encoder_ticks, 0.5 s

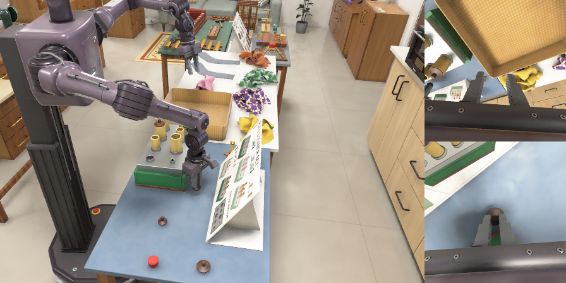R joints 90 29 -126 82 -54 4 4, 511 -187 55, 0 0 -100, -63 -78 0, 12. L joints 122 71 -116 110 -75 11 90, 483 307 306, 20 -17 -96, 66 76 0, 36. Torso joints 798. Base. Camera 537 -1143 937, 2 81 -58, 100 -1 3
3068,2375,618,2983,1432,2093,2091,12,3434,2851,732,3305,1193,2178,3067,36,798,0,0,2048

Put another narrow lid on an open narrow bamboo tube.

3138,2281,691,3012,1329,2134,2202,8,3431,2851,730,3306,1197,2175,3068,36,801,0,0,2048
